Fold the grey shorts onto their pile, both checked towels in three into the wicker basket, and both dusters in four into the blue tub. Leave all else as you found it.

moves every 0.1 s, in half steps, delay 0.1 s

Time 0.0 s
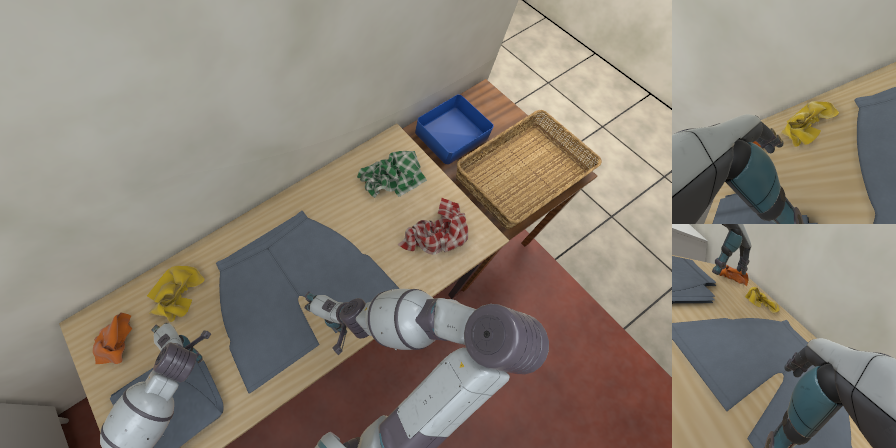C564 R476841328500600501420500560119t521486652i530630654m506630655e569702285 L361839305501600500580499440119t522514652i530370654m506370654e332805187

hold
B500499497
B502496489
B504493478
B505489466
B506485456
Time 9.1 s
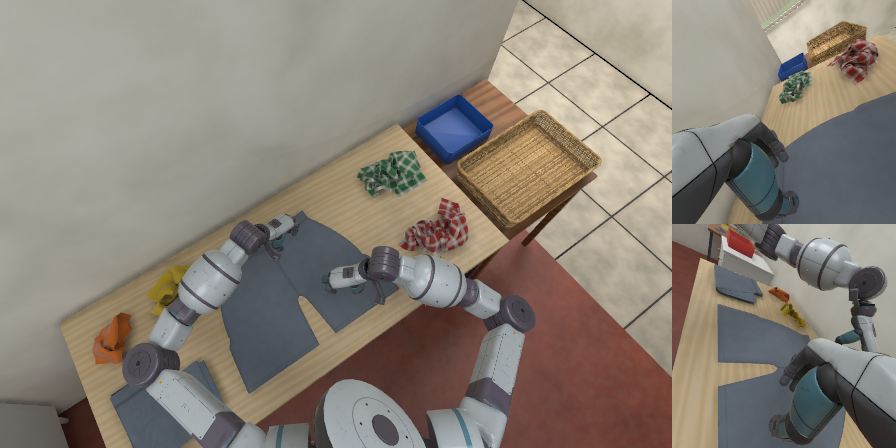C564 R489838349500600500400500509050t521523653i530593655m506593654e618827324 L437842396500600500448500415050t521477653i530407655m506407654e358801283

R428504452500480500500 L448506494500510500500e484496474
R430506450498482500500 L448510494498510500500e486500476
R430508450498482502500 L446510494500510500500e486498476
R432510450500482502500 L448512492500510500500
R432512450500484500500 L448514490500510500500
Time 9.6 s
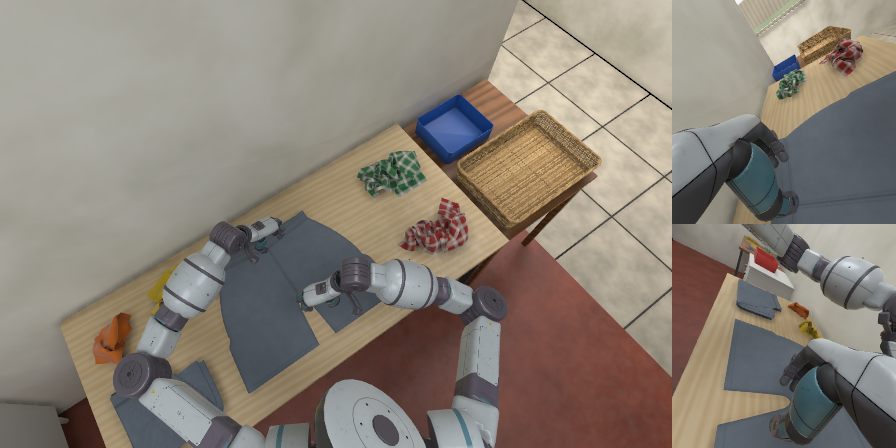C564 R469840336500600500400500491050t521523653i530593655m506593654e599830331 L423844394500600500440500420050t521477653i530407655m506407654e353800277

R431514448500484500500e434506516 L448514490500510500500
R431516448500484502500 L448516490500508500500
R433516447500484502500 L448516490500508500500
R433518445500484500500 L448516490498510500500
R433522445500484500500 L448518488498510500500
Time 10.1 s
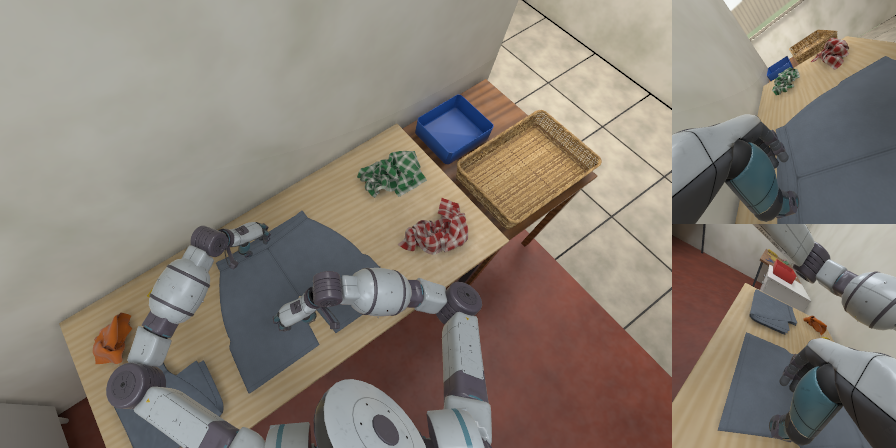C564 R451844322500600500403500476050t521523653i530593655m506593654e581833335 L409848392500600501433500426050t521477653i530407655m506407654e350801270

R433524443498482500500e436498508 L448518488500510500500e491496481
R434524441498482502500e438492505 L448520488500510500500
R436522441500484502500e433502500 L450520487500510500500
R438526439500484500500 L449522485500510500500
R438528437500484500500 L447522486500508500500
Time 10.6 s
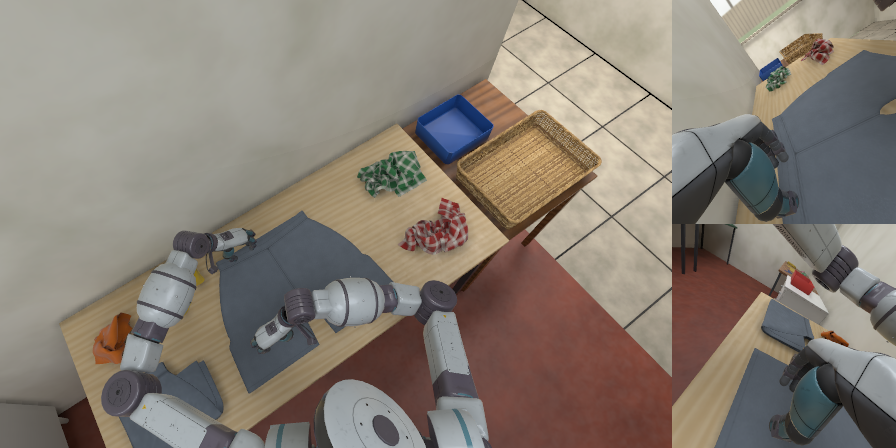C564 R433851307501600500408501462050t521523653i530593655m506593654e563833336 L396853388500600500426500433050t521477653i530407655m506407654e348801265

R440526436500484502500 L449518485500508500500
R446526439500486502500 L453520485500510500500
R453524442500486502500 L459518486500508500500
R458520448500488502500e450498491 L464516489498506500500
R463518453498490500500e460474506 L468514489498506502500
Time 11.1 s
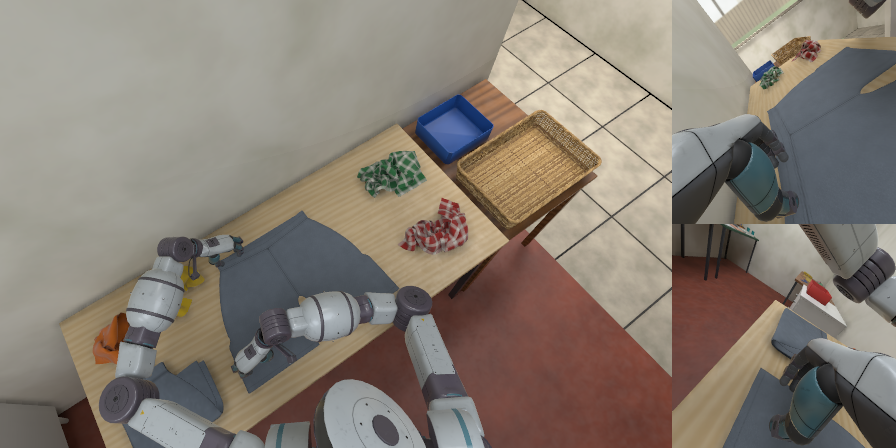C564 R418857291500600500414500449050t521523653i530593655m506593654e545837333 L383858385500600500421501439050t521477653i530407655m506407654e346803261

R470516460498490500500e468458515 L472512490500506502500
R477514467500492500500e474454516 L476510491500504500500
R479510471500494502500e480454515 L481508495500504500500
R487508482e488464512 L487504496
R495504493498498500500
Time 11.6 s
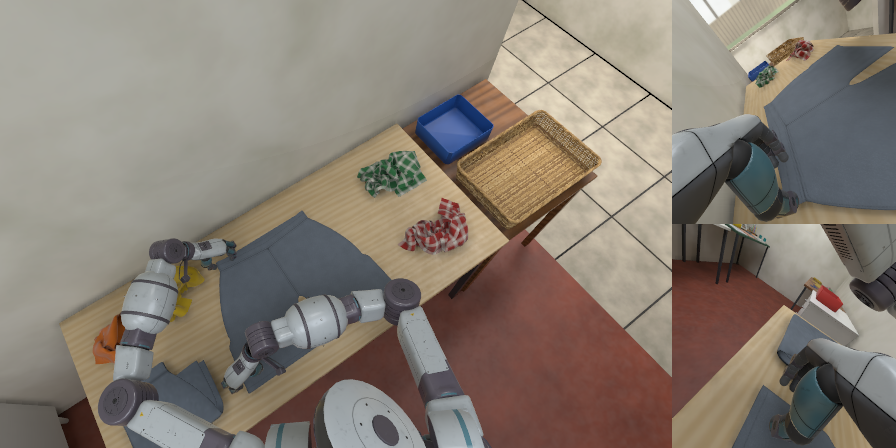C564 R411861282500600501418501443050t521523653i530593655m506593654e536827336 L377861382500600500418500442050t521477653i530407655m506407654e346803260

hold
hold
L500502500
R502508498 L500510500502500498500
R503518495 L502518500503500495500
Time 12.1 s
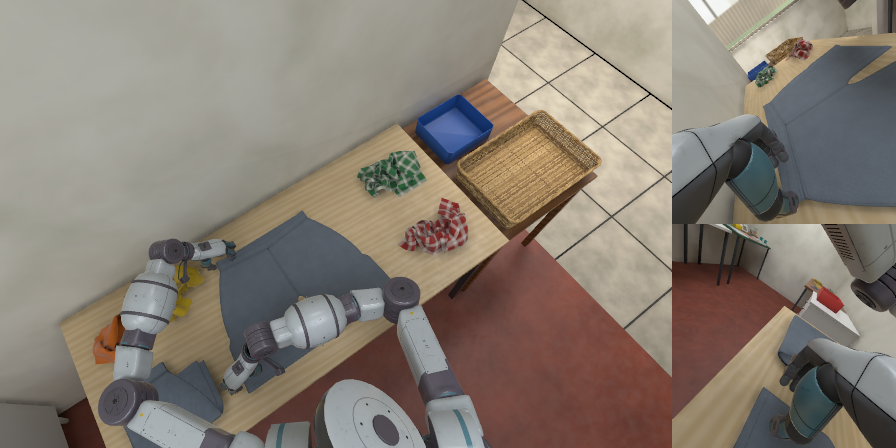C564 R411861281500600500418500442050t521523653i530593655m506593654e535825337 L376862382500600500418500442050t521477653i530407655m506407654e346803260

R503524495502500500500 L502522500503500495500
R504522497502500498500 L502524500503500495500
R503522495 L502522500503500493500
R503520495 L502522500503500495500
R502512498 L500512500504500497500
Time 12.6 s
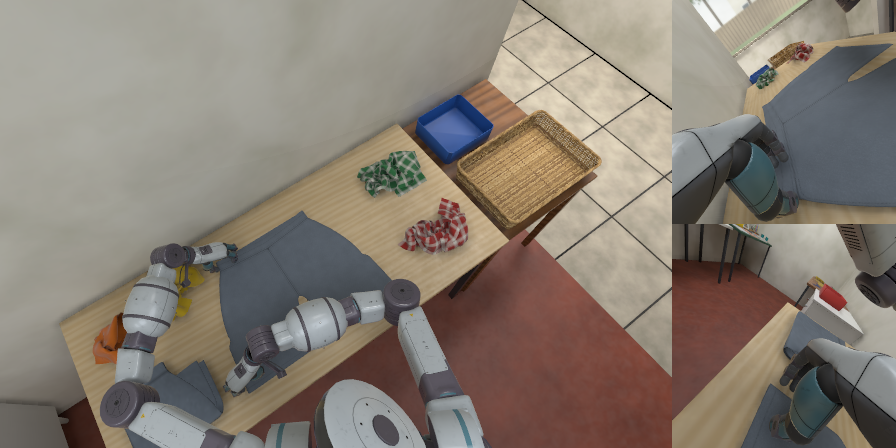C564 R412867280501600501418501442050t521523653i530593655m506593654e536827336 L377867382505600503418506442050t521477653i530407655m506407654e346806258

hold
hold
hold
R500502500 L500502500
R500504500 L500504500
R500506500 L500508500
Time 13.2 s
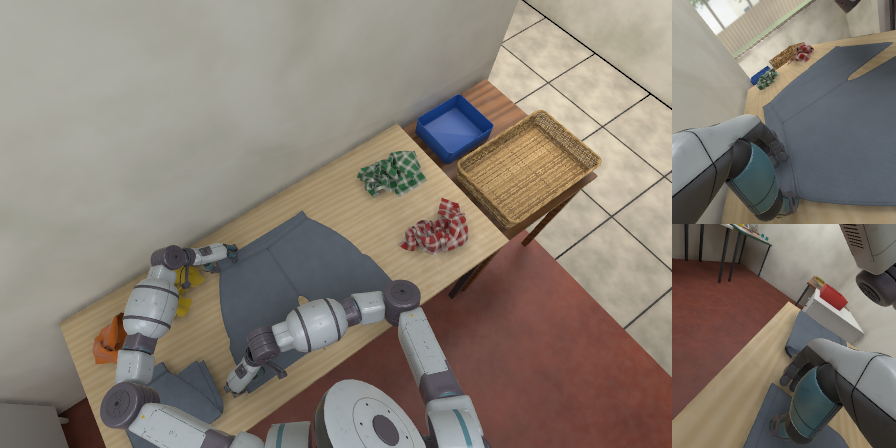C564 R412868280501600501418501442050t521523653i530593655m506593654e536828335 L377868382506600504418507443050t521477653i530407655m506407654e346807258

R500506500 L500508500e500498500
R500508500 L500508500e500498500
R500508500 L500506502e500498502
R500506500 L500508500
R500506500 L500506500
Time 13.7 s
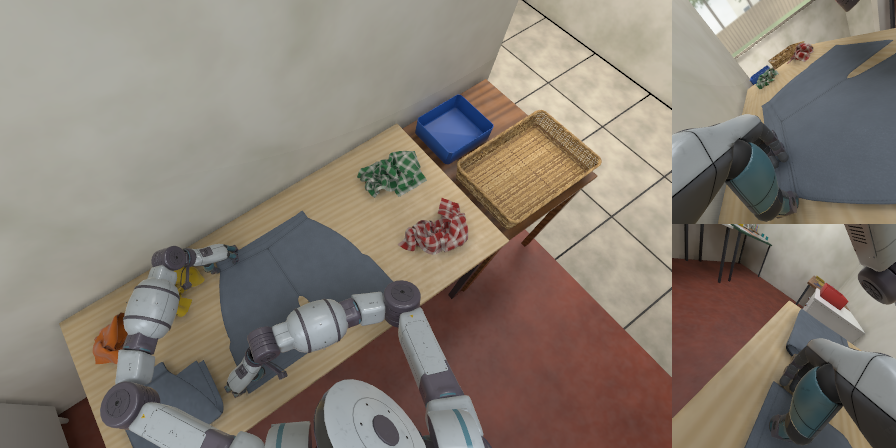C564 R412870280501600501418501442050t521523653i530593655m506593654e536829335 L377870382506600504418507443050t522477653i530407655m506407654e346806258

hold
hold
R502506502t500503500i500497500m500497500 L502506502t500496500i500503500m500503500
R505506503t500505500i500495500m500496500 Lt500495500i500505500m500505500
R505506503m500496500 L505506503m500505500
R505506505t501504500i500495500m500496500 L505506505t500495500i500505500m500505500
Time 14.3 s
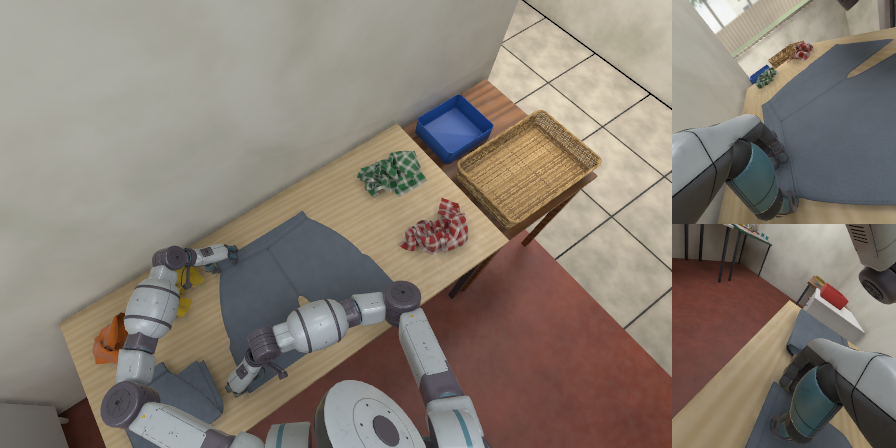C564 R412870280501600501418501442045t521525653i530590655m506590654e537829335 L377870382505600504418506443045t521475653i530411655m506410654e346806258

R505506505t501504500i500495500m500496500 L505506505i500505500m500505500
Rt501504500i500495500m500496500 L505506503500500500500t500496500i500505500m500505500
R505506503t500504500i500495500m500496500 L505506503t500495500i500505500m500505500
R505506505i500495500m500496500 L505506503t500494500i500505500m500505500
R505506505t501504500i500495500m500496500 L505504503t500494500i500505500m500505500
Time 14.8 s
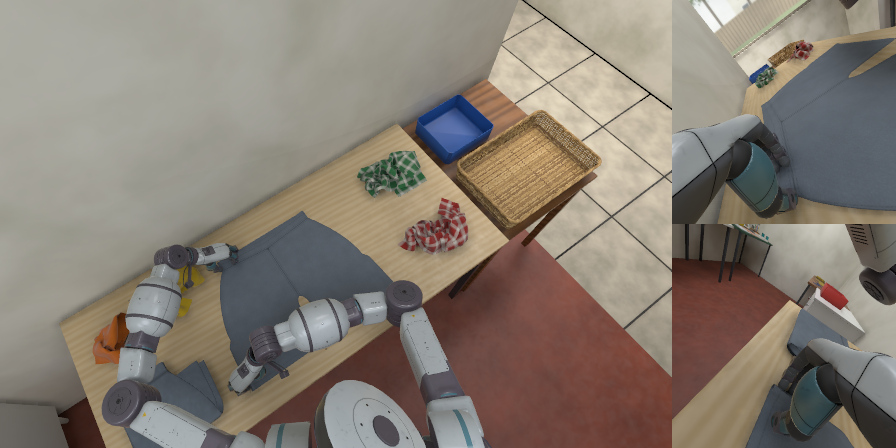C564 R413870281501600501418502442034t520530653i529584655m506584654e538829335 L379870383504600504418506443034t521473653i530418655m506418655e347807259

R505506505t501504500i500494500m500496500 L505504503t500494500i500505500m500505500
R505506505t501504500i500494500m500496500 L505504503500500500500t500493500i500505500m500505500
R505506505500500502500t501504500i500494500m500496500 L505504503t500493500i500505500m500505500
R505506505t501504500i500494499m500495500 L505504505t500493500i500505500m500505500
Rt500504500i500494499m500495500 L505504505t500492499i500505500m500505500
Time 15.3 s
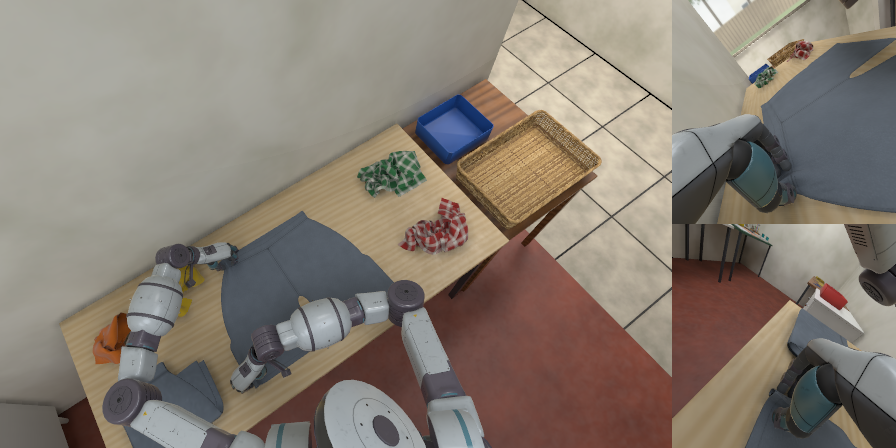C564 R414870282500600501418501442022t521535653i529576655m506578654e539829336 L380870384504600503418505443020t521466654i530426655m506426655e347807260

R503506504498500500500t500504500i500495500m500495500 Lt500492499i500506500m500505500
R505506503t500504500i500496500m500495500 L503504504t500493500i500506500m500506500
R505506503t500504500i500496500m500495500 L505504503t500494500i500506500m500506500
R503506504t501504500i500495500m500495500 L505504503498500500500t499493499i500507499m500506499
Rt501504500i500495500m500495500 Lt500496499i500507499m500507499
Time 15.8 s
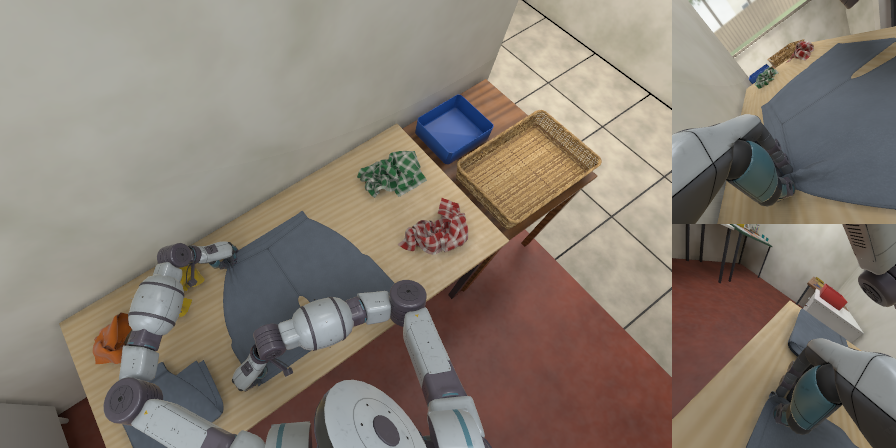C564 R415870282500600501418501442010t520540653i529569655m506570655e541830336 L381870384504600504418506443006t522459654i530434655m506433655e347807260

R501506504t501505500i500494500m500495500 Lt500489497i500506498m500503498
Rt501501500i500493499m500494500 L498504502t502475492i499514494m500507496
Rm500494500 Lt504462485i499522490m501511494
Rt501508498i500492497m500497498 Lt504459482i499525488m501513493
R500506502t503522493i499485494m500494496
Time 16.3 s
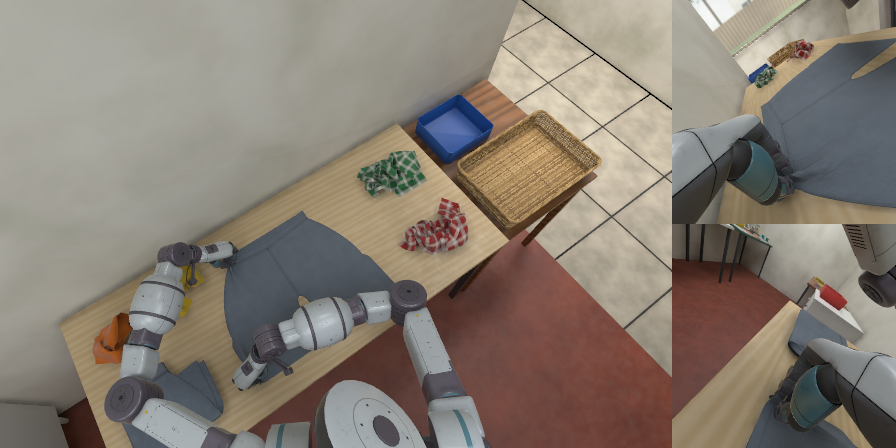C564 R416870282500600500418501442002t521541653i530563655m506563655e541830336 L381870385504600503418505443002t522458654i529436655m506436654e348807261

Rt505535487i499479490m501491494
Rt505537484i499476488m501490494 Lm501512494
Li499526488
R498504502i499475488
R500494502t506536484 L500498502
R500484502 L500492502
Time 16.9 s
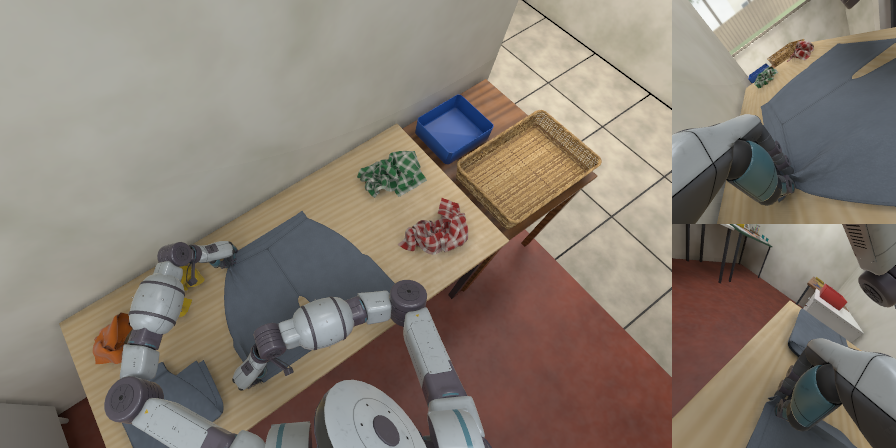C564 R416870282500600500418501442000t520544653i530562655m506561653e541830336 L381870385504600503418505442001t522458654i530436655m506436654e348807261

R502470502 L500482502
R505458503 L502474502t504459483
R507450505e502470514 L504466501
R509448507e504468514 L505466503
R513446508e508470513 L507468505t504459482i498526487m500513493
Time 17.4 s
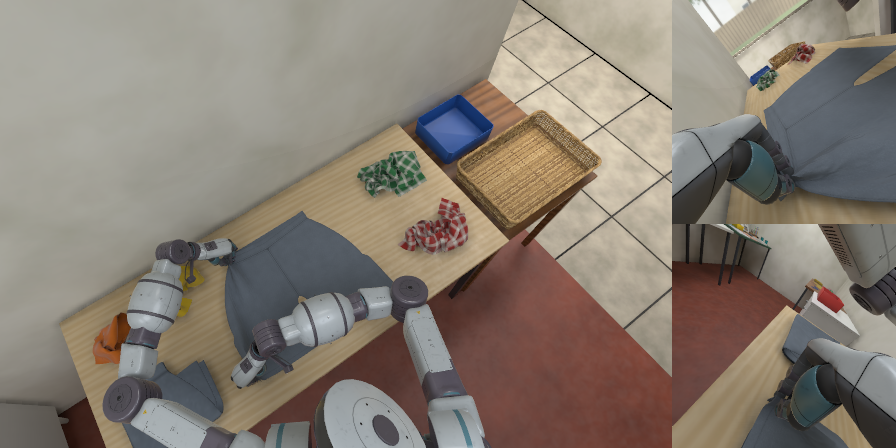C564 R417860283500600500418500442000t520544653i530562655m506561653e541825338 L382864385504600503418505443000t522457654i530436655m506436655e347806261

R518448509e512472512 L509468507
R521448515e514472514 L511470508
R523450517e518474513 L512468510i498527487
R525452518e520474511 L514470510
R527454520e524474511 L516468512
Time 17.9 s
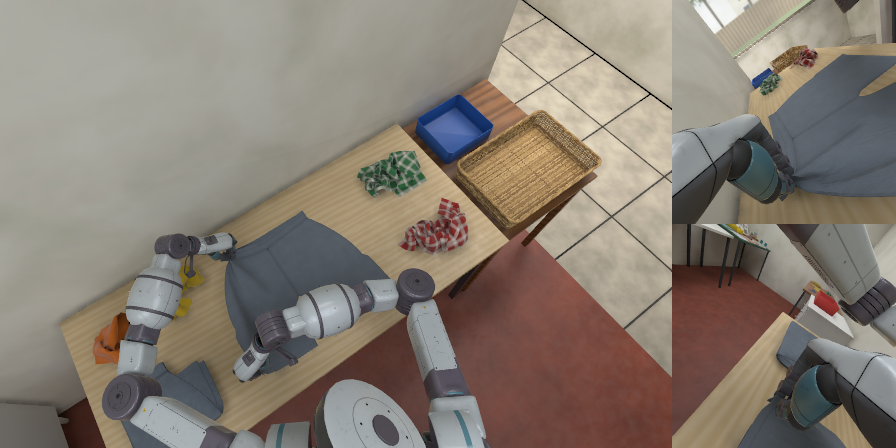C564 R422846287500600500418500442000t520544653i530562655m506561653e545818341 L384856387504600503418505443000t522457654i530436655m503438654e347804263

R530456522e528476512 L518472511
R534456523 L518474513t504458482
R536456527498500500500 L521474515
R538458527498500502500 L523474517498500502500
R541462530497500505500 L523476517497500505500m503512494
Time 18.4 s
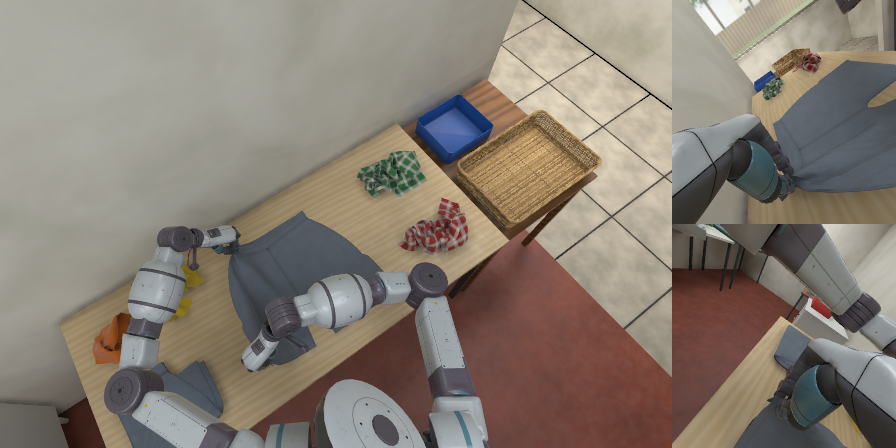C564 R431834293499600499418499442000t520544653i530562655m506561653e553812344 L389849391504600503418505442000t522457655i530436655m503438654e349802267

R543464532497500505500 L525476518497500505500e510486527
R548468533495500505500 L525480518497500505500
R548468533495500505500 L527478520497500507500
R550472535495500507500 L529482520497500507500
R550474537495500507500 L530482522497500507500
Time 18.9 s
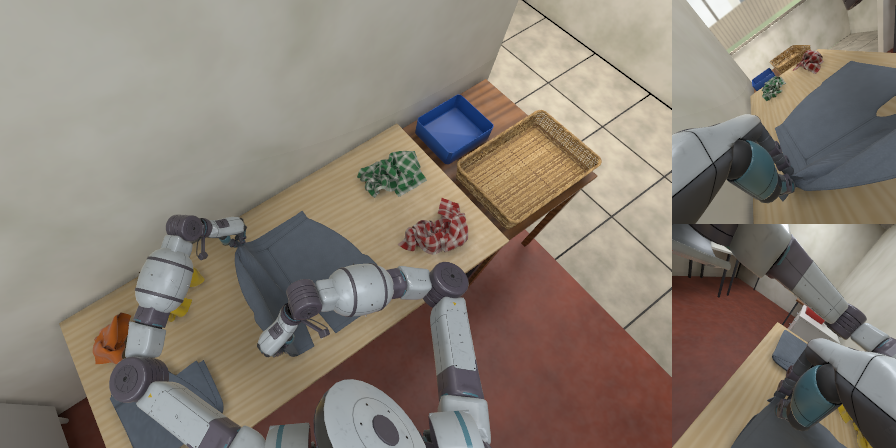C564 R443825301494600496418492443000t520544653i530562655m506561653e567811344 L396843395499600499418499442000t522457655i530436655m503439654e352800274

R552478539495500507500 L530484522495500507500
R552480539495500505500e561506491 L530484522495500507500
R550482537495500505500e561502491 L529490520497500507500
R546486534495500505500 L525490518497500505500
R536492527497500505500 L521494515497500505500
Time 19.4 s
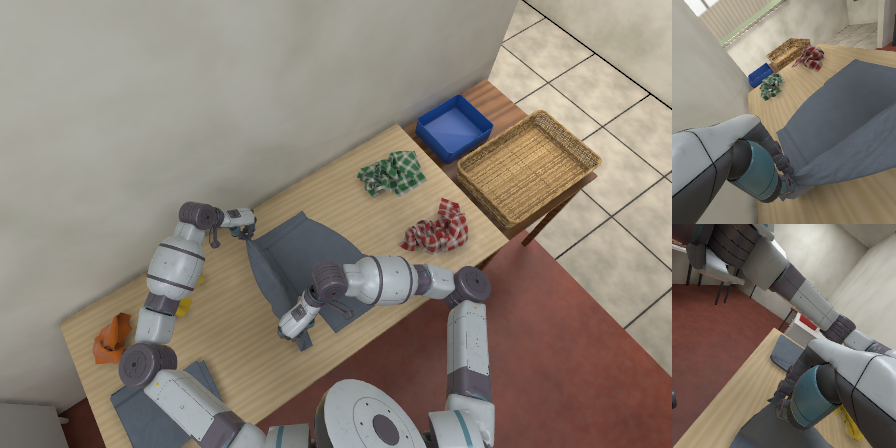C564 R456819311487599491419484443000t520544653i530562655m506561653e584813342 L404839401494600496419492443000t522457655i530436655m503439654e357798283

R527494518 L516496512
R514496510498500500500
L500498500
hold
hold
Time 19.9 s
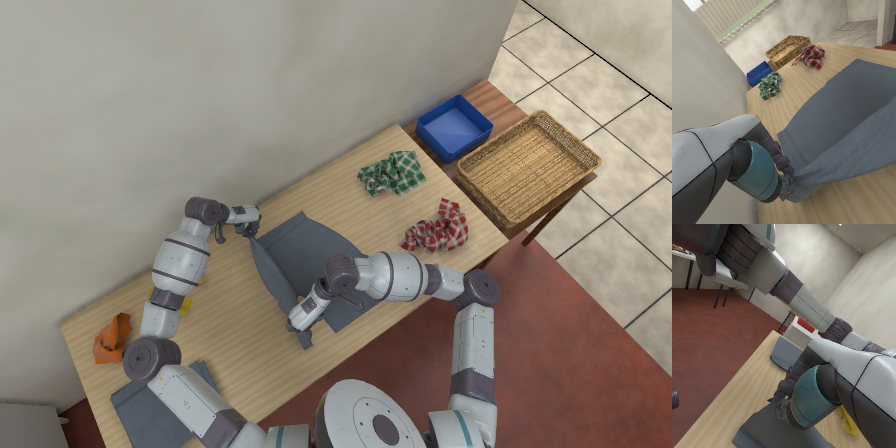C564 R461818314485598489419482444000t520545653i530562655m506561653e590815340 L406838403492600495419490443000t522457655i530436655m503439654e359797287

hold
hold
hold
R509498505 L505500503498500500500
R518496513 L511498508498500502500
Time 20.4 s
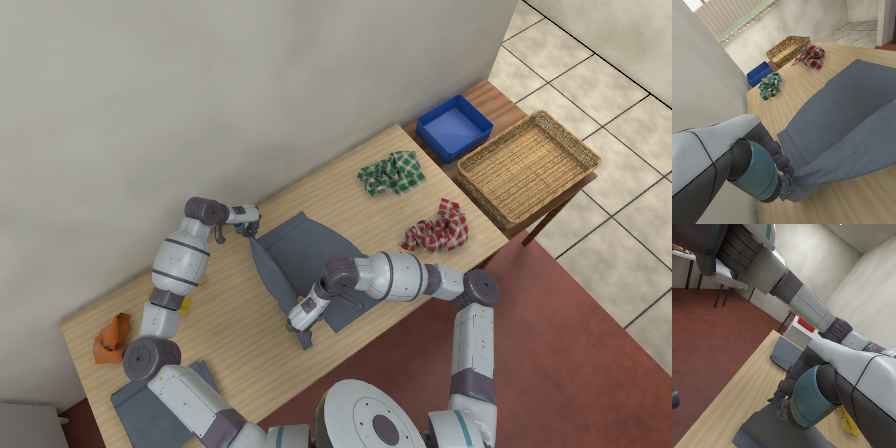C564 R461818314485598490419482444000t520545653i530562655m506561653e590815340 L406838403492600495419490443000t522457655i530436655m503439654e359797287

R530496522 L518496513499500504500
R536496527 L523496517497500505500
R545496530498500502500 L525498518497500505500
R550498535 L529498520497500507500e521486529
R554502538498500502500 L532498521497500507500
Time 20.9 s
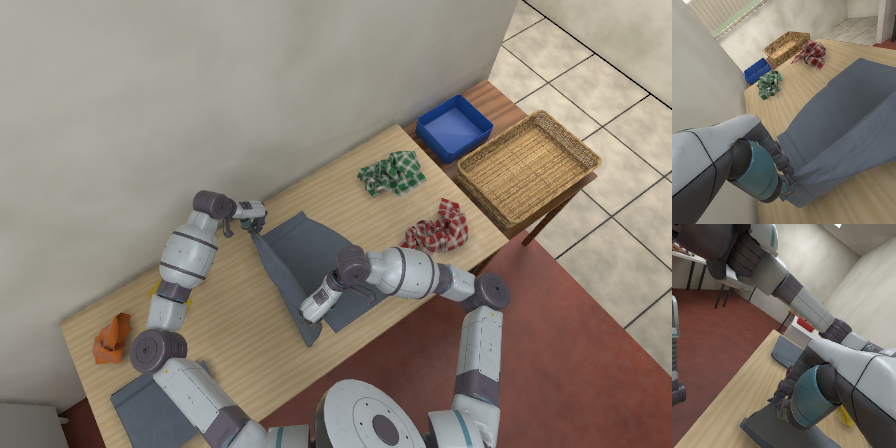C564 R470817321484598489420481444000t520545653i530562655m506561653e598816337 L411838406489599492419486443000t522457655i530436655m503439654e363797292

R555502540497500505500e553506478 L532498523497500507500
R557506540495500505500e553510476 L532502523495500507500
R555508540495500505500e549512474 L532502523495500507500
R555510540497500505500e545512475 L532506523497500505500
R552512539497498505500e541510476 L530506522497500507500
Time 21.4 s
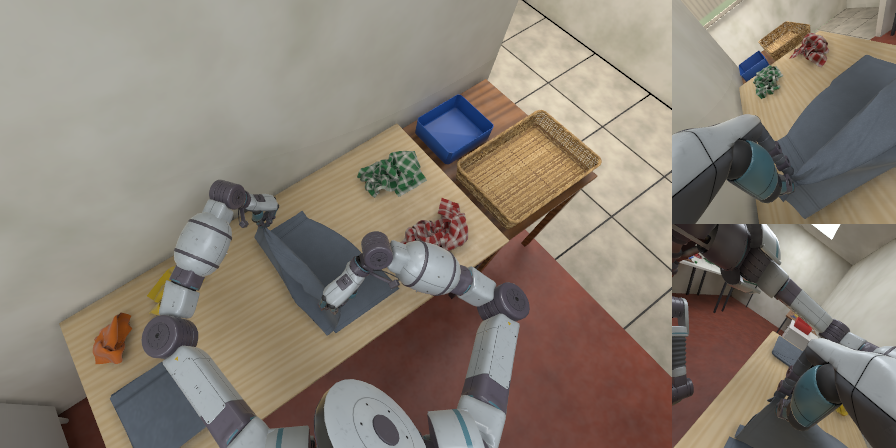C564 R485819331479597486421475445000t520545653i530562655m506561653e611818331 L420838412483598488420479444000t522457655i530436655m503439654e370794301

R552516537497498505500 L527510520497500507500
R550518537497500505500 L532508521497500507500
R550522537495500505500 L530512522497500507500
R548524537495500505500 L530512522497500507500
R548526533497500505500 L525516520497500505500
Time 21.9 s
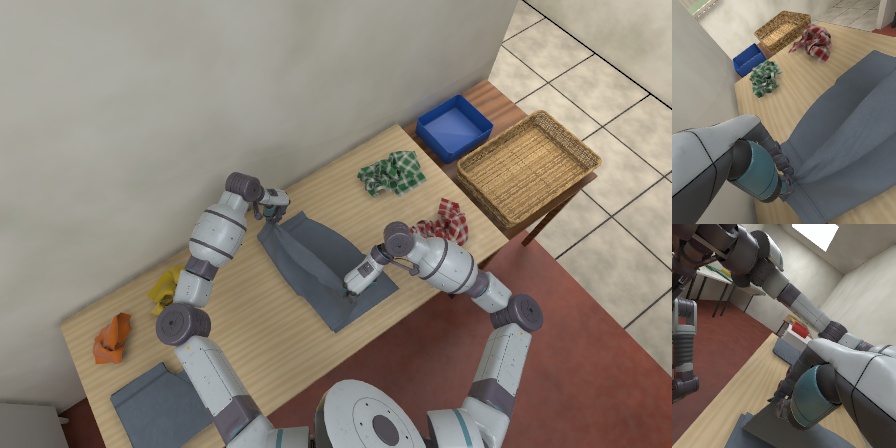C564 R499823341474595482422469445000t520545653i530562655m506561653e622822324 L427841418478596485421473444000t522457655i530436655m503439654e379793309

R545530532497500505500 L525516518495500507500
R543530530497500505500e527510478 L523518517495500507500
R541532530497500505500e525508478 L525518516497502507500
R539534530497500505500 L523520517497500507500
R536536527497500505500 L523518517497500507500
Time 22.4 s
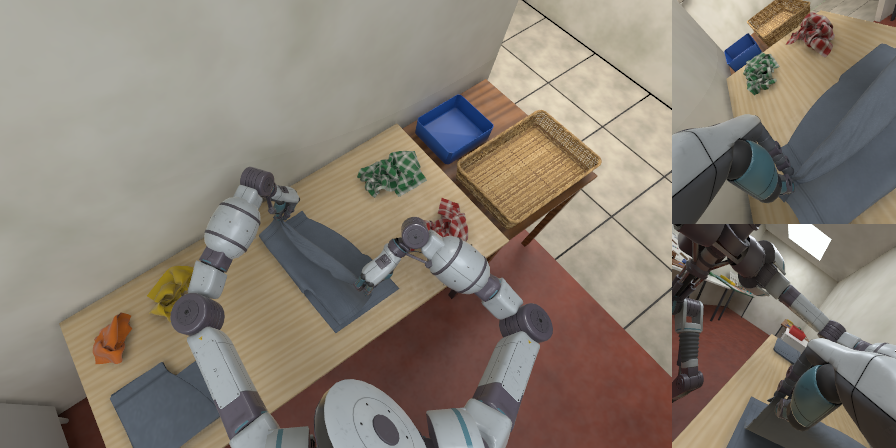C564 R510831349469593479424463446000t520545653i530562655m506561653e629826317 L434846422473594481423467446000t522457655i530436655m503440654e388794316

R536540525497500505500 L519522515497500507500
R534540523497500505500 L518522513497500507500
R530542522495500505500 L516524512497500507500
R525542520495500505500 L516524512497500505500
R525544518497500505500e508512487 L514526510495500505500
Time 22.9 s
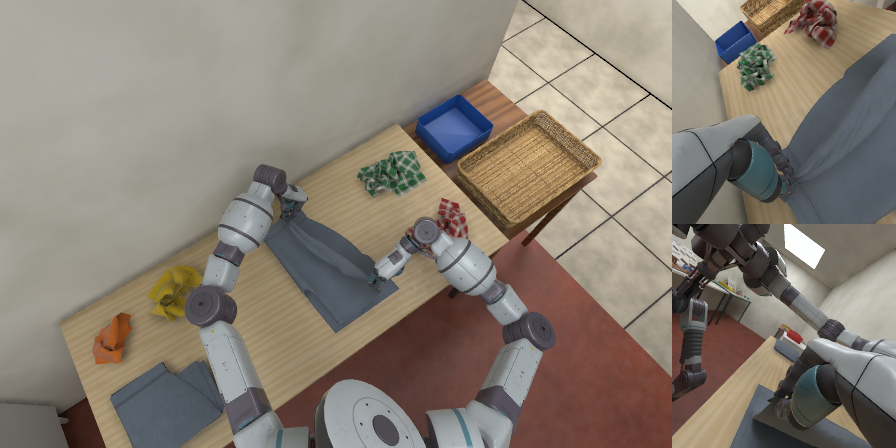C564 R519842355465590475426457448000t520545653i530562655m506561653e632831312 L439851425468592478425461447000t522457655i530436655m503440653e396794322

R522544515497500505500 L514526510495502507500
R520546513497500505500 L511528508497502507500e527498516
R516546512497500505500 L509526509497500507500
R514546510497500505500 L505526507497500507500
R509546507497500505500 L507526505497500507500
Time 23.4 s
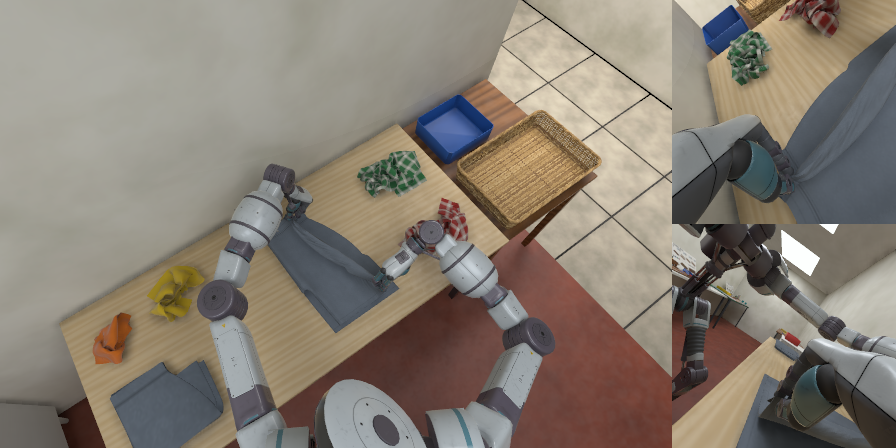C564 R524854359460587472429451450000t520545653i530562655m506561653e633836308 L442859428463589474427454449000t522457655i530436655m503440653e404795326

R507542505497500505500 L505524503497500505500
R505536503 L502520502497500505500
R502528502498500502500 L500516500
R502520500e501504496 L500512500
R500512500e504500497 L500506500500500502500
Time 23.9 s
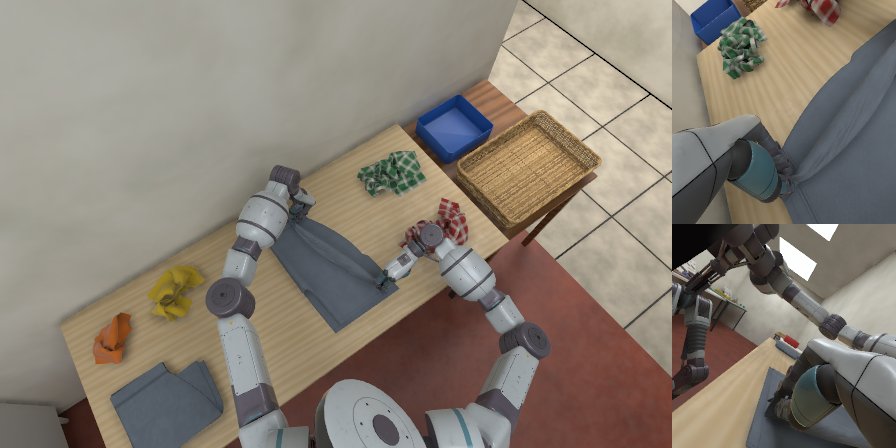C564 R525864359457585470431447451000t520545653i530562655m506561653e631841306 L442864428460587472429451450000t522457655i530436655m503440653e409797328

Re502498500 L500502500
R500500500
hold
hold
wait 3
R500502500t505530488i498480491m500495497 L500502500502500498500t503464485i498522490m503507496
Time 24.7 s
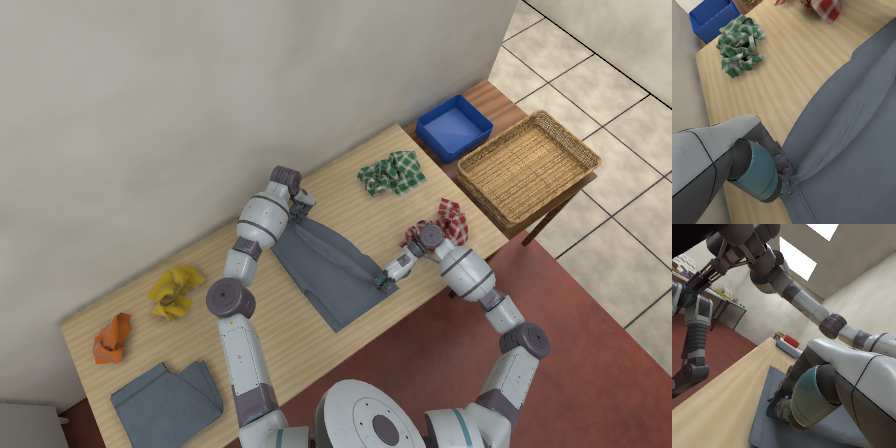C564 R525864360457585470431448451000t520545653i530562655m506561653e631841306 L442865428459587472429450450000t522457655i530436655m503440653e409797328

R500506500503500495500t503511496i499503500m500508500 L498504500503500495500t501485493i499503497m501494499
R500506498505500493500t501490500i499518500m500522501 L498506500503500493500t499507498i499483500m501479501
R500504498505500493500t501483501i499518499m500518501 L500506500503500493500t498515499i499478500m501482501
R500502500503500495500t501479502i500522499m500518502 L502504502503500493500t499518500i500477499m502480501
R500502500503500493500t500490501i500512500m500508501 L504502501505500493500t499510500i500489499m501490500
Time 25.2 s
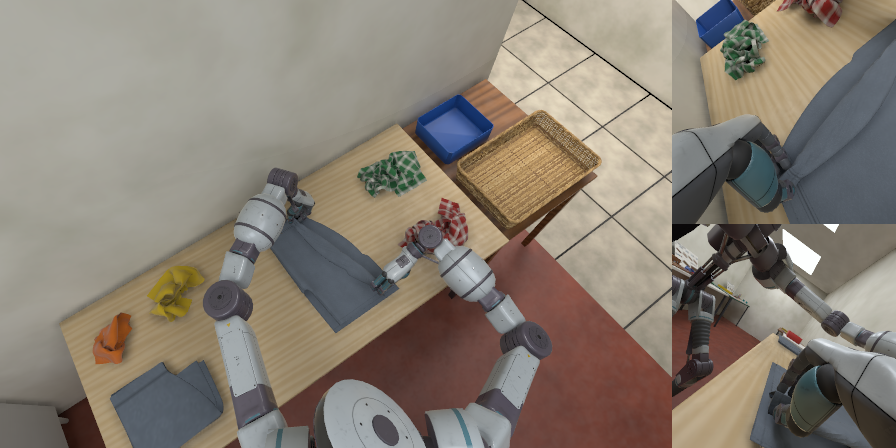C564 R525866360461588472428452449025t521534653i530579654m506580654e632840306 L442866428463589474427455448026t521466653i530418655m505421654e407799327

R500500500507500491500i500505500 L504500501507500493500t500502500i500498500
R500498500508500489500t500501500 L502500502507500491500
R505498503510500488500i500499500 L503500504508500489500
R507498505510500486500 L507500505508500489500
R509498509510500486500 L511500508508500489500
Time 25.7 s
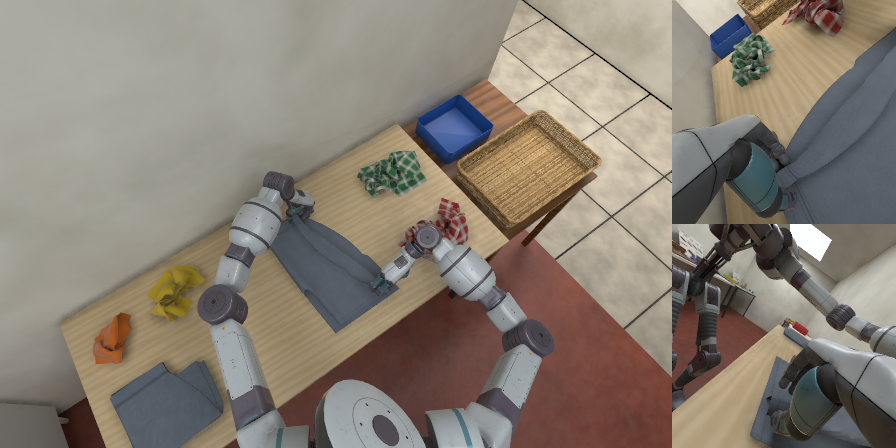C564 R526866360469593478424462446038t521529653i530587654m506587655e633837307 L444866429470593479424464446038t521471653i530413655m506413654e403801324

R512498510510502486500 L513498508508502487500
R514500510510502486500 L513500508508500487500
R513500508510500486500 L514500510508500489500
R516498512508500489500e507476509 L518498513508500489500
R521496515508500489500 L521496515508500489500
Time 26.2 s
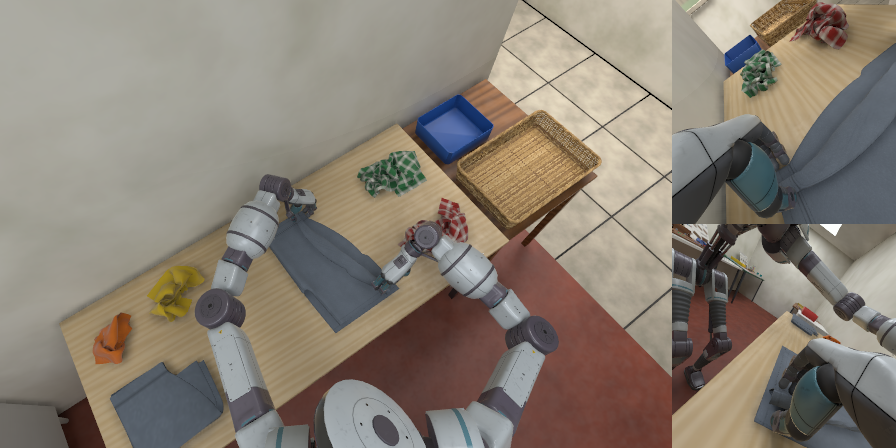C564 R530866363481597487420477444038t521529653i530587654m506587655e634833309 L448866432481597487421476444038t521471653i530413655m506413654e400804322

R522494515508500489500 L521496515508500489500
R520494513508500489500 L520496513508500489500
R516492512508500489500 L518492511508500489500e495506495
R514492510508500489500 L514492510508500489500e491504493
R509486509507500491500 L509488507507500491500
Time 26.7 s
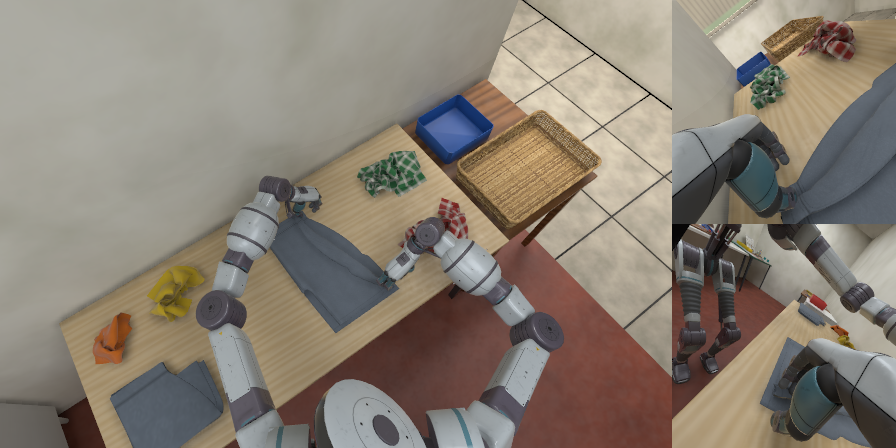C564 R536864367491599494419490443038t521529653i530587654m506587655e636828310 L454864436491599494419489443038t521471653i530413655m506413654e400807322

R507482505505500493500 L507484505505500493500
R507478503503500493500 L507476505505500493500
R507474503503500493500 L505472503505500493500
R503468504503500493500 L502468502505500493500
R500466502503500495500 L500468500503500493500
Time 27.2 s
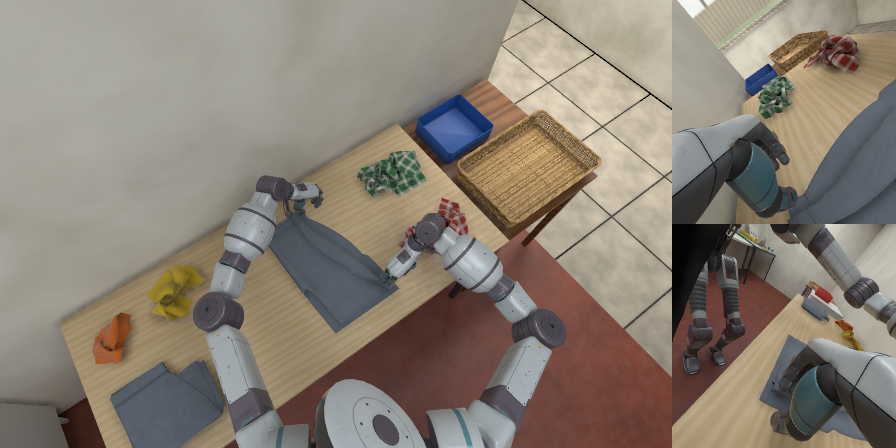C564 R538859369498600498418497443038t521529653i530587654m506587655e636824312 L456859437498600499418497442038t521471653i530413655m506413654e398807320

R500478500504500497500 L500478500
hold
hold
hold
hold
